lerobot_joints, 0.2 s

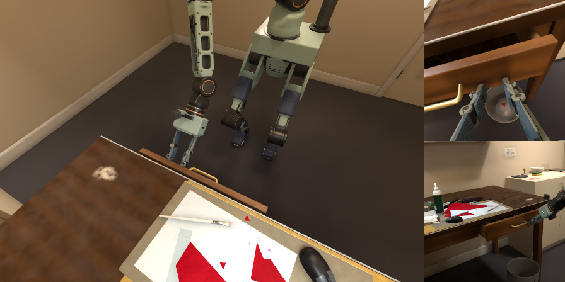R joints 40 66 30 102 3 -26 -40, 686 -129 24, 73 -1 -68, -1 -100 0, 35. Torso joints 242. Camera 974 160 638, -55 -29 -78, -47 88 0
{"j1.pos": 40.2, "j2.pos": 65.9, "j3.pos": 30.2, "j4.pos": 102.3, "j5.pos": 3.0, "j6.pos": -26.1, "j7.pos": -40.1, "grip.pos": 25, "t1.pos": 241.6}

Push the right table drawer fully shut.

{"j1.pos": 40.4, "j2.pos": 70.6, "j3.pos": 32.9, "j4.pos": 95.9, "j5.pos": 0.9, "j6.pos": -26.6, "j7.pos": -41.4, "grip.pos": 25, "t1.pos": 241.1}
